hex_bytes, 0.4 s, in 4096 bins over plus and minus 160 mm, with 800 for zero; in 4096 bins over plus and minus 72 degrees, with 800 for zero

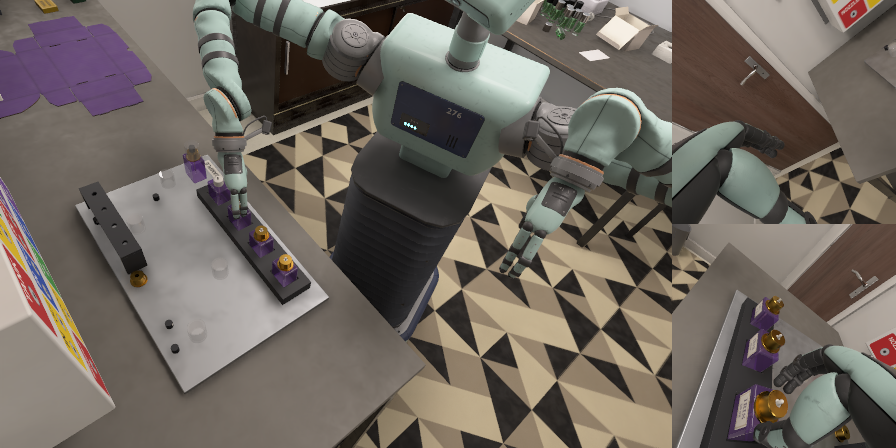R -110 693 595, -1 100 -2, 18 -2 -98, 40, tips 12 13 105, 20 64 105, 6 67 105. L 338 474 373, 0 100 0, 50 0 87, 81, tips 13 10 103, 18 -89 104, 3 -90 105. Base. Camera 784, 11 77 63, 99 -14 0

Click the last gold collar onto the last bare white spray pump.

6B48C66E68037FE87B7DC8008008008008008007FE7BC8048008057FE800800800000800800800800800800800800800800800800
